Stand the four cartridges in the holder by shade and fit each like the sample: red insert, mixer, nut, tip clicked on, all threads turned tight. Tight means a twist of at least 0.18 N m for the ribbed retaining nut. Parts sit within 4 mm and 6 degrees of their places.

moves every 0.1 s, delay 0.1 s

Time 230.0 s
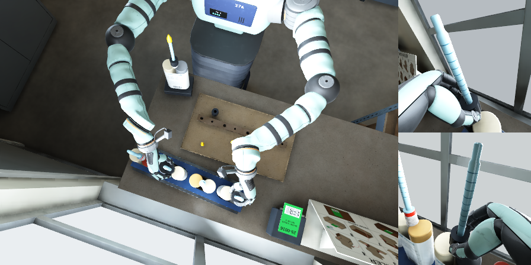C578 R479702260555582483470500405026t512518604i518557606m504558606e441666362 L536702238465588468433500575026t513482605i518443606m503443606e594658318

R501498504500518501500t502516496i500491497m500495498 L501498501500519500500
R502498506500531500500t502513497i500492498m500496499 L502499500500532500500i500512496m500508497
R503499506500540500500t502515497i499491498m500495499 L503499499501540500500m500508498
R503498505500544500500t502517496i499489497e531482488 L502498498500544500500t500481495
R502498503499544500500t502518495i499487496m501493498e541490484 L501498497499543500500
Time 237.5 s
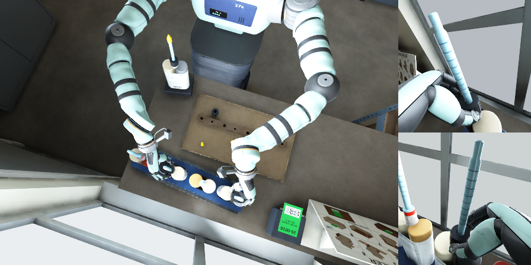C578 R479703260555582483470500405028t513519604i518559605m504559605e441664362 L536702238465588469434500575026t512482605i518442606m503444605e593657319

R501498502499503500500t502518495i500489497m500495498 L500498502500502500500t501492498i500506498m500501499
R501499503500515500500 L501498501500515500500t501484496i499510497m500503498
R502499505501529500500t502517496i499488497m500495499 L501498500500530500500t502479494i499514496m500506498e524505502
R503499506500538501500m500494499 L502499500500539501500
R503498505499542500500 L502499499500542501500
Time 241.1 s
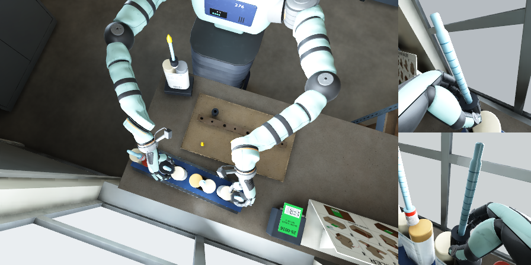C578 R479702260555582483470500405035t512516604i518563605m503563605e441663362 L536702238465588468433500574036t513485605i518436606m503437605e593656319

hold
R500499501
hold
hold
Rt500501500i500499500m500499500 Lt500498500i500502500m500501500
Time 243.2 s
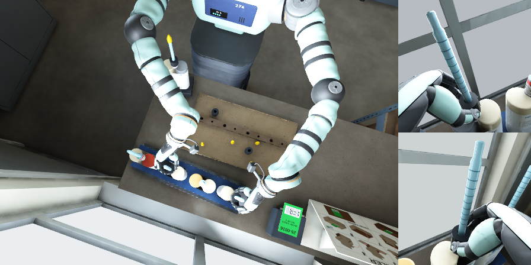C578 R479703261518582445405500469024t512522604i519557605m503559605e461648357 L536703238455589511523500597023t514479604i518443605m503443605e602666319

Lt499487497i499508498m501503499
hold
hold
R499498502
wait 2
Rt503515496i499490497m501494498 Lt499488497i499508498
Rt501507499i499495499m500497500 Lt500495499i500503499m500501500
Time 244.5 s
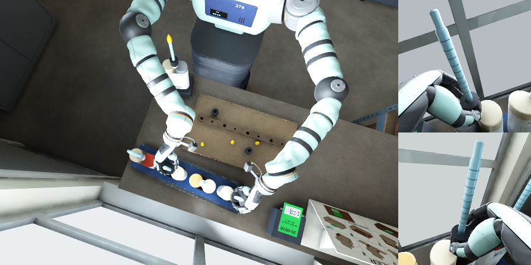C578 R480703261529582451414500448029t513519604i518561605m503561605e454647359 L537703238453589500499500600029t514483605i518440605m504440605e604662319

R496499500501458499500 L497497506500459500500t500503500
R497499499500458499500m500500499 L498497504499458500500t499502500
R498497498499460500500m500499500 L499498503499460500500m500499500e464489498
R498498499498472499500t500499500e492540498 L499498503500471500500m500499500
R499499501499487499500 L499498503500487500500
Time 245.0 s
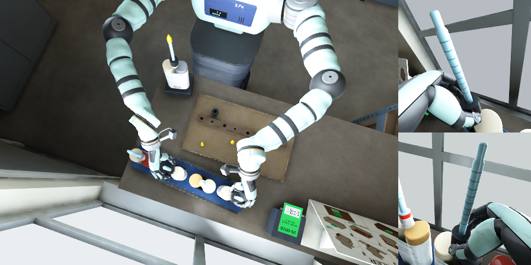C578 R479702260554582482468500405034t513517604i518563605m503563605e441661362 L536702238464588469435500576035t513485605i518437605m504437605e593653319

Rt500498500m501501500 L501499502
Ri499501500 Li499500500
Rt500499500 L501498502
hold
Rt500503500i500496500m500497500 Lt499496500i500504500m500503500
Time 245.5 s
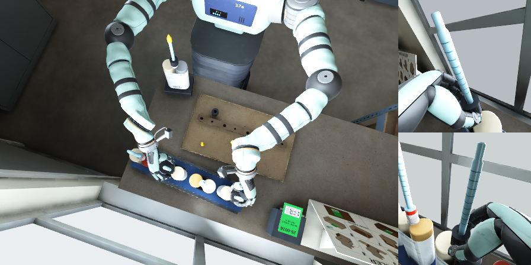C578 R479702261555582483471500404036t513515604i518564605m504564605e441663362 L536702238465588468433500575036t513485605i517437605m504437605e592653319

Rt500509500i500490500m500491500 Lt499491500i500509500m500509500
Rt500502500i500499500m500499500 Lt500498500i500501500m500501500
R501498502499501500500t501507499i500497499m500499499 Lt501492498i500504499m500501499
Rt501513497i500493498m500498499 Lt501485496i500508498m500502499
Rt502517495i500489497m500495498 Lt502481495i500511497m500505499
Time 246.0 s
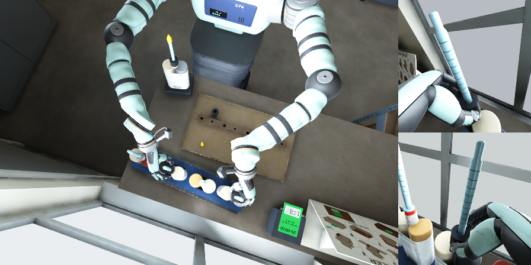C578 R479703260554582482470500405027t513521604i518560605m504560605e441663362 L536703238465588469433500575026t513480604i518441605m504441605e592654319

R500498502500503500500t501515496 L501498501500504500500t501483495
R501498503501517500500t501516495i499487496m500493498 L502498500500517500500t501482495i499513496m500506498
R503498505501531500500i499487497 L503498499500531500500
R504499505500538500500m500494499 L503499499500539500500i499512497
R504498504499542500500t502517495i499488497 L503499498500542500500m500505499
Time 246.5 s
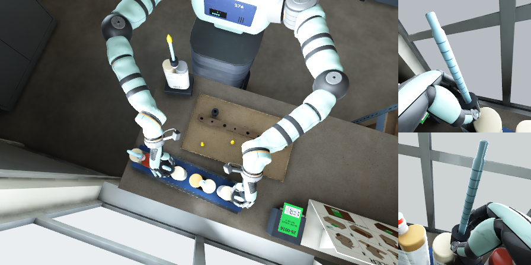C578 R479703261544582464436501423024t512522604i518558605m503559605e445652362 L536703238456589485468500595024t513479604i517442605m503442604e601657320

R503498503499543500500e541489486 L502498497500542501500
R503498502499541500500 L501498497499540501500
R503498502500527500500 L500498499499527501500
hold
hold
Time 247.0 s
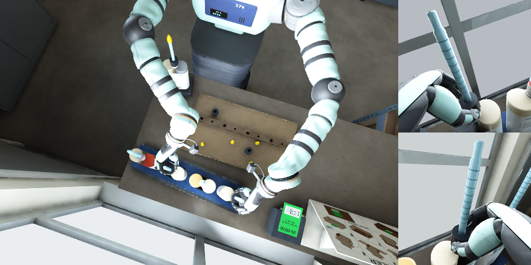C578 R480703260518582445405500468024t511522604i518558605m503559605e460649357 L536703237454588511522500598024t514479604i517442605m503442605e601666319

R499498503500501500500
R500498503
hold
hold
hold
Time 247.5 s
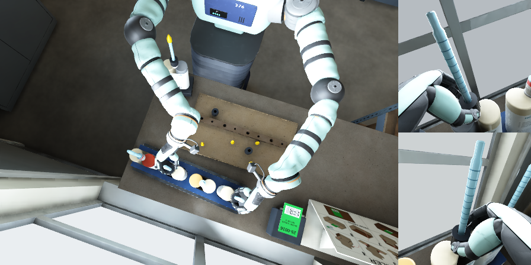C578 R480703261518582445405500469024t512522604i518558605m503559605e461649357 L536703237454588511522500598024t514479604i517442605m503442605e601666319

Rt502510498i499493498m500496499 Lt499489497i500507498m500503499
R500498502500499500500t500502500i500499500m500499500 Lt500498500i500501500m500501500
Rt500499500i500501500m500501500 Lt500501500i500499500m500499500
R499498501500498500500t500499500i500501500m500502500 L500498502500497500500t500501500i500498500m500498500
R498499501500485500500t500498500i500502500m500502500 L500498503500484500500t500501500i500498500m500497500
R497499501500470500500t500498500i500502500m500502500e468501509 L500498505500471500500t500502500i500497500m500497500
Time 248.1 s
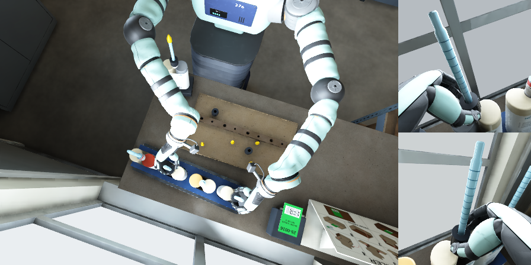C578 R480703261519582446405500467028t511520604i518561606m503561605e460649357 L536703237454588510520500598028t514482605i517441605m503441605e602666319

R496499501500461499500t500497500i500503500m500503500 L499499507500462499500t500503500m500497500
R495499501501457499500t500497500i500502500m500502500 L498499506500457500500
R495499499500457500500t501497500m501500500 L497497504499457500500t499502500i500499500e470483499
R497497497499460499500e485542500 L497498503499460500500i500499500m500499500e461489499
R497497498498473499500 L499498503500473500500t499500500
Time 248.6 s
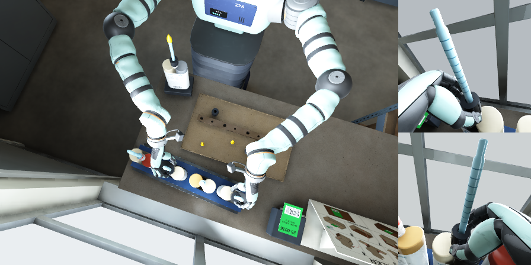C578 R479703261548583472448501414034t511517604i518564606m503564605e443655362 L536703238458588478453500589034t514485605i517438605m503438605e598654320

R498499501499489499500 L500498503500489500500
hold
hold
hold
R500499502
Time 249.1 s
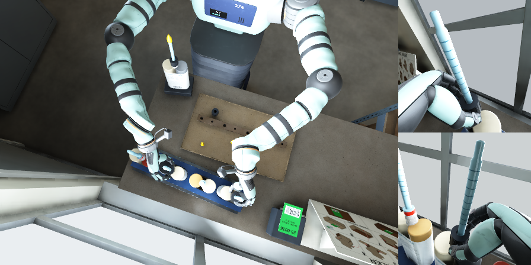C578 R479702260555582483470500405035t512516604i518564606m504563605e441663362 L536703238465588468434500575035t513485605i517437605m503437605e592652319

hold
hold
R501499502
hold
hold
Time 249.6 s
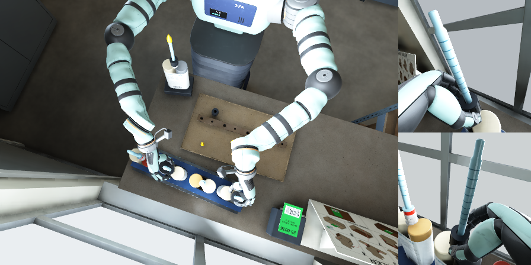C578 R479703260555582483470500405035t512516604i518564606m504563605e441663362 L536703238465588468434500575035t513485605i517437605m503437605e591652319

hold
Rt501503500i500495500m500496500 Lt500495500i500504500m500503500
Rt501509500i500490500m500490500 Lt500490500i500509500m500509500
Rt501503500i500498500m500499500 Lt500497499i500501500m501500500
Rt501508499i499495499m500498499 Lt500492498i500503499m501501500
Rt501515496i499491497m500497498 Lt501485496i500508498m500502499
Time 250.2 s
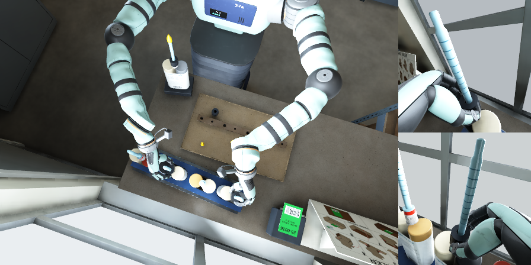C578 R479703260555582483470500405027t513519604i518559606m504559606e441663362 L536703238465588468434500575027t513481605i517441606m503442605e591652319

R501498502500503500500t501518495i499488497m500494498 L501498501500503500500t502482495i500511497m500505498
R501498503500516500500 L501498500500515500500
R502499504500529500500t502518495i500488496m500493498 L502499499500529500500t502482495i499513497m500505499
R503499505500537500500 L503499500501538500500
R504498504500542500500 L503499499500543500500
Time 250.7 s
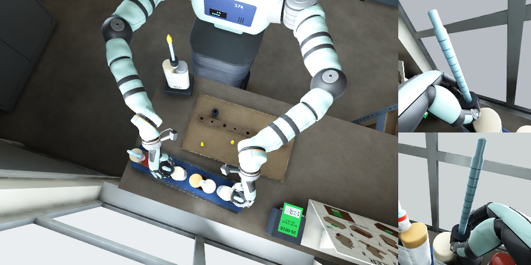C578 R479703260550582471450500414024t512521604i518558605m504558605e442656362 L536703238459588477452500588024t513478604i518441605m503442604e598654320

R503498503499543500500 L502499497499543500500
R503498503499541500500 L501498497499540500500
R502498503500529500500 L500498499500528501500
L500499501500512502500
R500498503500503500500
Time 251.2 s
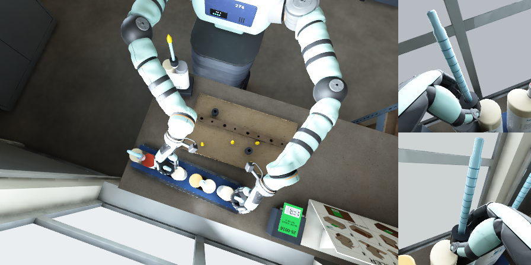C578 R479703260519582446406500467024t512521604i518558605m504558605e459650357 L536703237455589510520500598023t514478604i517442605m503443605e602665319

L499498503t499482495
hold
hold
hold
R500497502
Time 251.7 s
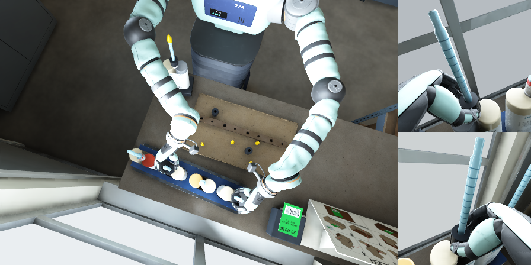C578 R479703261518582445405500469024t512521604i518558605m504558605e461650357 L536703237454588511522500598024t513479604i517442605m503443605e602665319

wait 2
Rt502512497i499492498m500496499 Lt500488497i500508498m500502499
Rt500503500i500498500m500499500 Lt500497500i500502500m500501500
Rt500499500i500501500m500501500 Lt500501500i500499500m500499500
R499497502500497500500t500499500i500501500m500501500 L500499502500497499500t500501500i500498500m500498500
R498498501500484500500t500498500i500502500m500502500 L500499503500484499500t500501500i500498500m500497500
R498499501500470500500t500498500i500502500m500502500 L499498505500471500500t500502500i500497500m500497500
R496499501500461500500t500497500i500503500m500503500 L498497506500462500500t500504499i500496500m500496500
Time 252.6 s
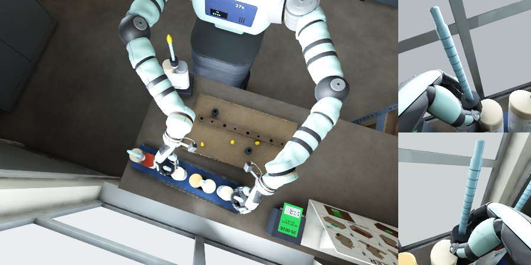C578 R480703260530582451415500448030t512518604i518561605m503562606e453650359 L537703238453588500499499600030t513482605i517439605m503440605e604660320

R495499500501457499500i500501500 L497498506500457500500t500504499i500498500e480475501
R496498499500457499500t501498500 L497497504499457500500t500502500e468481499
R497497498499460500500t501498500i500501500 L498497503499460500500
R498498499498473499500 L499498503499473499500
L500498502500489499500
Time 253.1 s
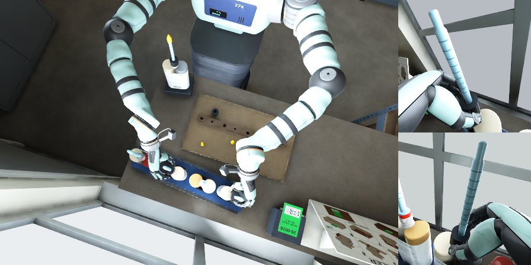C578 R479703260553582481466500406035t512516604i518563605m503563605e442660362 L536703238463588470437500578036t513485605i517437606m503437605e594651320

L502498502500497500500
R502497503500499500500i499500500 L502498503
hold
hold
hold
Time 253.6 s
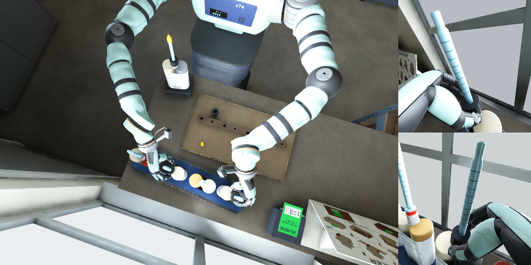C578 R479702260555582483471500404036t512515604i518563605m503563605e441663362 L536703238465588468433500574036t513485605i517437606m503437605e591651320

hold
Rt500504500i500496500m500496500 Lt500495500i501505500m500503501
R500498502500501500500t500509500i500490500m500490500 Lt500490500i501510500m500509501
R500498502t500503500i500498500m500499500 Lt500497500i500502500m500501500
Rt501508499i500495499m500498499 Lt500492498i499504499m500502499
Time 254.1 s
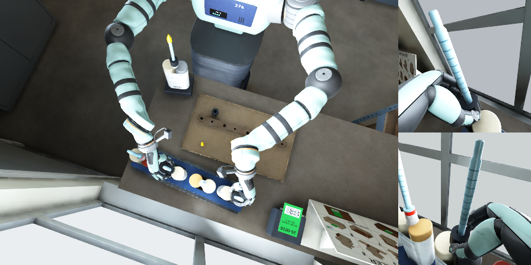C578 R479703260555582483470500405027t512519605i517559606m503558606e441663362 L536703238465588468433500575026t513481605i518442606m503442606e591651320

Rt501515496i500492497m500496498 Lt501485496i499509497m501502498
R501498502500503501500t502519495i500488497m500494498 L500498501500503500500t501481494i500512496m501505498
R502498503500516501500 L501498500500516500500
R502499504500529500500t501518495i499488497m501493498 L502499499501530500500t501482495i500513497m500505499
R503499505500537500500t501516495i499489497 L503499499501538500500
R504499504500542500500t502518495i499488497e534476490 L503499499500542500500t502482495
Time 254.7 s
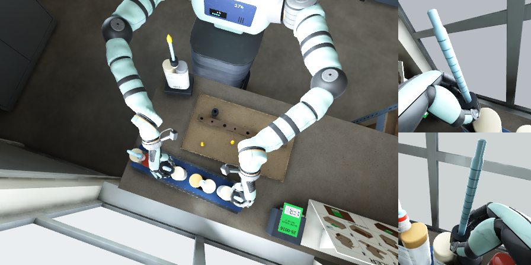C578 R479703261547582468444501417024t513521604i518558605m504558605e445652362 L536703238458589482459499591024t513479604i519442605m504442604e600654320

R503498503499543500500m500493498 L502498497499542501500i499513496
R503498503499541500500 L501498497499540501500
R502498503500529500500 L500498499499528501500
L500498501499513501500
R500498503500503500500t503517495
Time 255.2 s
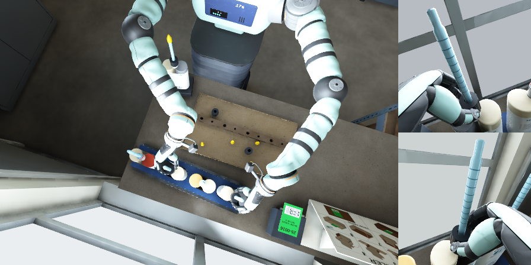C578 R479703260519582446406500467024t512521604i518558605m504558605e461648357 L536703237454588510520500598023t514479604i519442605m504443604e602664319

Rt502512497i500492498m500495499
Lt499485496i499510497m500502499
L500498502t499487497i499509498m500501500
Rm500495498
hold
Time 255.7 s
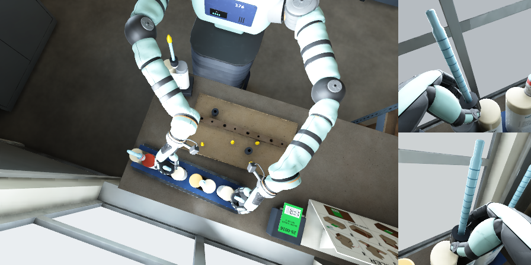C578 R479703261518582445405500469025t512521604i518558605m503559606e462648357 L536703237454588511523500597024t514479604i519442605m503443604e601665319

L500497503m500502499
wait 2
Rt502511498i499492498 Lt500488497i499509498
Rt501505499i499496499m500498499 Lt500495499i500504499m500501500
Rt500499500i500501500m500501500 Lt500501500i500499500m500499500
R499498501500497500500 L500497502500497500500t500501500
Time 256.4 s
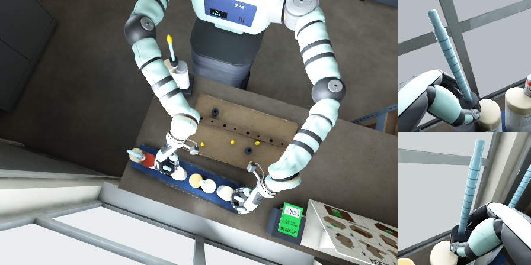C578 R479703261518582445405500469026t512520604i518559606m503560605e462648357 L536703238454588511523500597026t514480605i518441606m503442605e602665319

R498498501500484500500t500498500i500501500m500502500 L500497503500484500500t500501500i500498500m500498500
R497499501500470500500t500498500i500502500m500502500 L500498505500470499500t500501500i500498500m500497500
R496499501500462499500t500496500i500504500m500504500 L498499506500462499500t500503500i500496500m500496500
R495500501501458499500m500504500 L497499506500459500500t500504500e479474501
R496499500500458500500m500502500 L498498504500459500500t500503500
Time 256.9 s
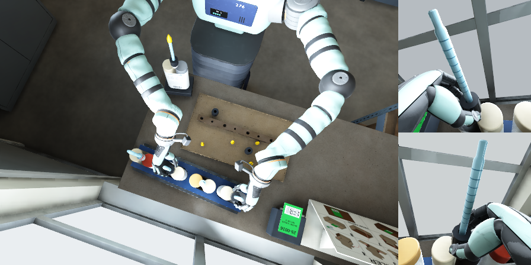C578 R480703261540582460429501430033t512517604i518563606m503563605e449650360 L536703238455588490477500597032t513483605i518437606m503438605e603656320

R497497498499461500500m500499500 L499498503499460500500
R497498498499472499500m500499500 L499498503499471500500m500499501
R499499500499487498500 L500498502500487500500t499500500
L501498502i499500500
R502498503
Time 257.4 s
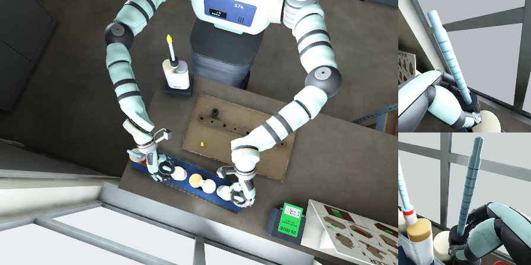C578 R478703260555582483471500404036t512516604i518564606m503564605e442663362 L536703238465588468433500575036t513485605i518436606m503437605e591650320

hold
hold
hold
L500500501
hold
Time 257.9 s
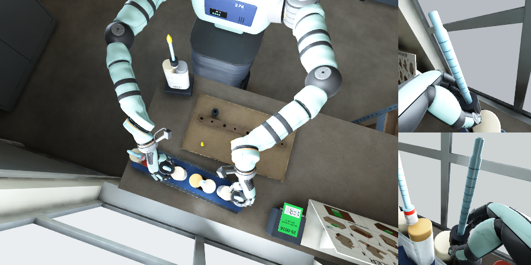C578 R479703260555582483470500404036t512516604i518564606m503564605e441663362 L536703238465588469433500575036t513485605i517436606m503437605e590650320

hold
Rt501500500i500498500m500499500 Lt500498500i500501500m500501500
Rt501506500i500493500m500493500 Lt500493500i500507500m500507500
Rt500510500i500494500m500489500 Lt500491500i500509500m500508500
Rt500507500i500494500m500494500 Lt500494499i500504499m500502499
Rt500500499i500498500m500499500 Lt501488497i500506498m500502499
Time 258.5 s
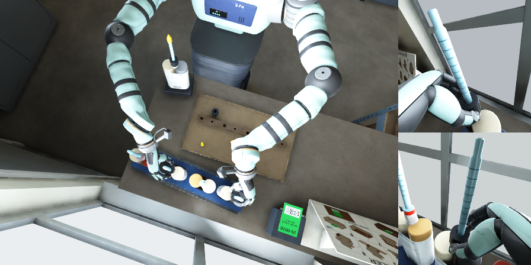C578 R479703260555582483470500405026t513519605i518559606m503558606e441663362 L536703238465588469433500575026t513481605i517442606m503442606e590650320

Rt501507498i499494498m501497498 Lt502482495i500510497m501504498
R501498502500503500500t501515496i499490497m501494497e501504500 L500498501500503500500t502482494i500511497m501505498
R502498503500516501500t501520495i499487496m500493497e502487501 L501498500500516500500t501481495i499513497m500507498
R502499505500529501500t501516496i500490497m500495498 L502498500500529500500t501482495m500507498
R503499506500538500500t501514497i500492498 L503499500500538500500
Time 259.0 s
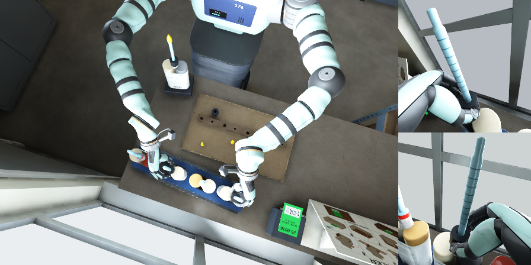C578 R479703260551582475455500411024t513520604i518557605m503557605e441660362 L535703238460588475447500585024t513478604i518442605m503442605e593650320

R503499505500542500500t502516495i499490497 L502499499500542500500
R502498504499542500500t502518495i499488497m500493498 L502498498499542501500
R503498503499541500500e546496485 L501498498499540501500
R503498503500529500500 L501498499499528501500
R502497504500513500500i499488496 L500498501500513501500
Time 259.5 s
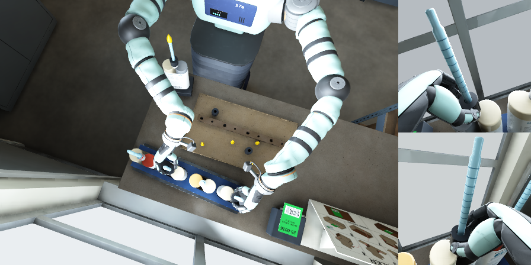C578 R479703260519582445406500467024t512521604i518557606m503558605e459649357 L536703237454588509520500598024t514479605i517442605m503443605e602663319

R500498504 L499498503500503500500
R499498503
hold
L501498502
hold
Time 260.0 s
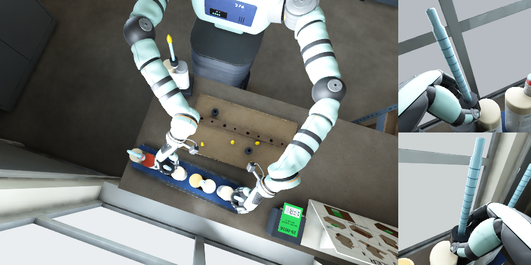C578 R479703261518582445405500469024t512520604i518557605m503558605e461649357 L536703238454588510523500597024t514479605i517442605m503443605e601664319

hold
L501497503t499481494m501505499
hold
hold
Rt503516496i499489497m501494498 Lt500483495i500511497
R500498502500499500500t502507499i500495499m500497499 Lt500492498i500505499m500503499
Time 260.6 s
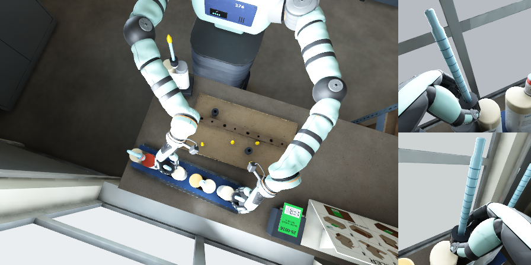C578 R479703261518582445405500469024t512520604i518557605m503558605e461649357 L536703238454588511523500597024t513479604i517442605m504442605e602664319

Rt500499500i500501500m499500500 Lt501500500i499500500m499500500
R499498502500497500500m500501500 L500497503500497500500t500501500i500499500m500499500
R498498502500485500500t500499500i500501500m500502500 L500497503500484500500t500501500i500498500m500498500
R498498501500471500500t500498500i500502500m500502500 L500498504500470500500t500502500i500498500m500497500
R497498500500461500500t500496500i500503500m500504500 L498498506500462500500t500503500i500496500m500496500
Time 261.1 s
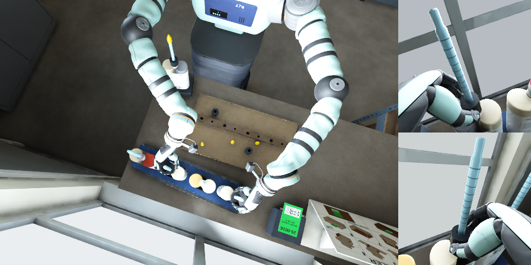C578 R479703261523582448409500460028t512519604i518559606m503559606e457649358 L537703238454588506512500599028t513481605i518440606m503441605e603661319

R496499500501456499500i500505500 L498498506500457500500t500504500m500496500e477473501
R496499499500457499500i500504499m501502500 L498497504500457500500t500503500e468480501
R497497497499461499500i500502499 L499497503499460500500t500501500e462490499
R498496498498473499500t501500500i499500500e496536497 L500498502499473500500
L500499502500489499500
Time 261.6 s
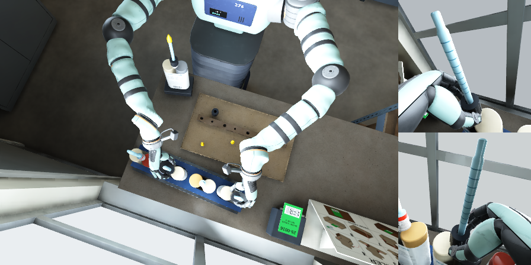C578 R479703260554582481465501406036t512515604i518565605m503563606e441663362 L536703238463588470437500578036t513485605i518436606m503436605e591648320

R501499502499497500500i500499500
L501497503500499500500
hold
hold
hold
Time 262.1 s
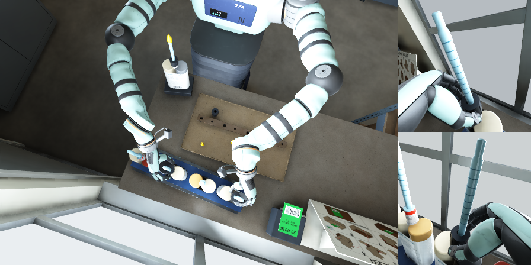C578 R479703260555582483471499404036t513515604i518564605m503563606e441664362 L536702238465588468433500574036t513485605i518436606m503436605e590648320

L500499501
R501498502
L500500501
hold
hold
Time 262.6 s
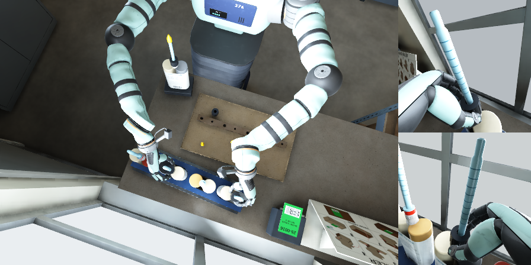C578 R479703260555582483471500404036t513515604i518564605m503563606e441664362 L536703238465588468433500574036t513485605i518436606m503436605e589649320

R500498502500501500500t500501500m500498499 Lt500498500i500502500m500502500
Rt500506500i500494500m500494499 L501498501500501500500t500494500i500506500m500507500
Rt500511500i500489500m500495500 Li500506500m500511500
Rt500507500m500496500 Lt500499500i500506500m500506500
Rt500498500i500501500 Lt500499500i500505500
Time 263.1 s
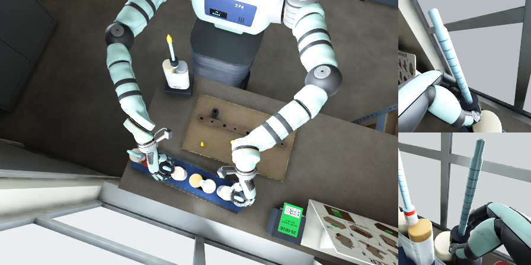C578 R479703260555582483470500405026t513520605i518558606m503559605e441664362 L536703238465588469434500575027t513482605i518442606m503444606e590649320

R501499502500503500500t501506498i499496498 L500499502500502500500t500491498i500505499m500501499
R501499503501515500500t501515496i499491497m500497499 L500499501500515500500t501482496i500508497m500504498
R502499505501529500500t502520494i499488497m500495498 L501499500500530500500t501478494i500511496m500506498
R503499505500538500500 L503499499501538500500t501481494m501507497
R503499504499542500500t502518495i499487497m500494498 L503499498501542500500t501480494i499513496m501508497
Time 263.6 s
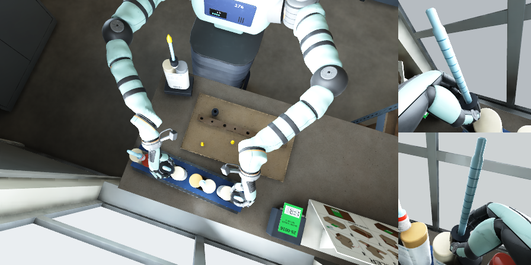C578 R479703261547582468443501418024t513521604i518558605m503558605e444654362 L536703238458589481459500591024t513480604i518443605m503443605e599652320

R503498503499543500500 L502498497499542501500
R503498503500541500500 L501497497499540501500
R502498503500528500500 L501498499499528501500
R501498503500512500500 L500498501499512501500
L499498503500503500500
